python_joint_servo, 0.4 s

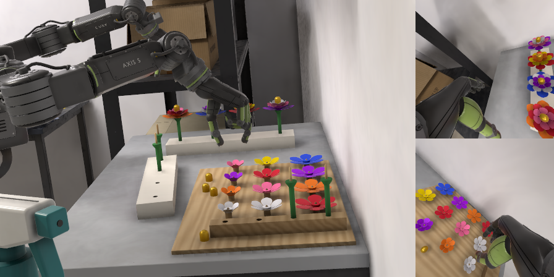R joints 88 104 -79 105 72 -67 37, 369 -592 169, 1 1 -100, 84 -55 0, 21, tips 15 21 125, 15 73 126, 6 43 74, -10 41 66, -22 39 60. L joints 98 12 -81 64 -117 80 -128, 646 36 236, 0 0 -100, -100 0 0, 96, tips 15 12 123, 21 -106 124, 4 -106 125, -13 -107 122, -28 -104 102. Torso joints 378. Base. Camera -398 -1589 482, 56 79 -24, 80 -59 -10
right.servo_j([1.529, 1.823, -1.379, 1.836, 1.248, -1.174, 0.651])
right.gripper.move(0.021)
right.move_thumb(0.015, 0.021, 0.125)
right.move_index(0.015, 0.073, 0.126)
right.move_middle(0.006, 0.043, 0.074)
right.move_ring(-0.010, 0.041, 0.066)
right.move_little(-0.022, 0.039, 0.060)
left.servo_j([1.713, 0.214, -1.411, 1.113, -2.033, 1.396, -2.242])
left.gripper.move(0.096)
left.move_thumb(0.015, 0.012, 0.123)
left.move_index(0.021, -0.106, 0.124)
left.move_middle(0.004, -0.106, 0.125)
left.move_ring(-0.013, -0.107, 0.122)
left.move_little(-0.028, -0.104, 0.102)
torso.move(0.378)
base.move(0.000, 0.000, 0.000)

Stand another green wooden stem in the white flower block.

right.servo_j([1.489, 1.756, -1.349, 1.641, 1.133, -1.240, 0.808])
right.gripper.move(0.022)
right.move_index(0.015, 0.072, 0.126)
right.move_middle(0.007, 0.043, 0.073)
right.move_ring(-0.010, 0.041, 0.065)
right.move_little(-0.021, 0.039, 0.059)
